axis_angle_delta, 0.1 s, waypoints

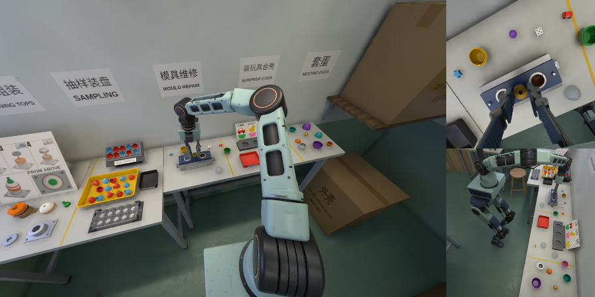R 572 196 882, -1 0 -100, -10 -99 0, 29. Base. Head -9 46. Camera 0 123 1495, 69 -10 -72, -15 -99 0

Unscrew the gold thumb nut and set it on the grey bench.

position: 0.0 0.0 0.3; rotation: 0.03 -0.32 0.95 1.4; gripper: 2.1
base: 0.1 -0.1 0.0
